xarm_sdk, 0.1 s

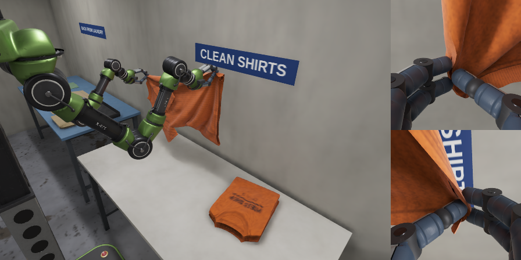R 728 -315 709, 100 -1 -1, 1 0 100, 0, tips 0 2 142, 12 14 145, -12 15 145. L 734 292 570, 99 -1 -17, -17 0 -99, 0, tips 0 5 144, 12 -12 147, -12 -9 147. Base. Camera -54 -1024 1017, 59 63 -50, 73 -68 -1
right.set_servo_cartesian([728.3, -314.7, 709.4, 90.3, -0.2, 89.2])
right.set_gripper_position(0)
right.move_thumb(0.0, 2.3, 141.6)
right.move_index(11.5, 13.9, 145.2)
right.move_middle(-11.5, 15.4, 145.0)
left.set_servo_cartesian([733.6, 292.5, 569.5, -99.8, -0.2, -90.5])
left.set_gripper_position(0)
left.move_thumb(0.0, 4.8, 143.6)
left.move_index(11.5, -12.2, 147.2)
left.move_middle(-11.5, -9.5, 147.0)
base.move(0.0, 0.0, 0.0)

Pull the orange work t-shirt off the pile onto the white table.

right.set_servo_cartesian([728.7, -316.6, 709.0, 90.3, -0.3, 89.2])
right.move_thumb(0.0, 20.3, 129.5)
right.move_index(11.5, -3.0, 138.1)
right.move_middle(-11.5, 0.1, 138.7)
left.set_servo_cartesian([734.0, 291.2, 569.8, -99.7, 0.1, -90.4])
left.move_thumb(0.0, -19.3, 128.8)
left.move_index(11.5, 10.7, 136.2)
left.move_middle(-11.5, 12.7, 135.6)
base.move(-0.9, 10.3, -0.2)
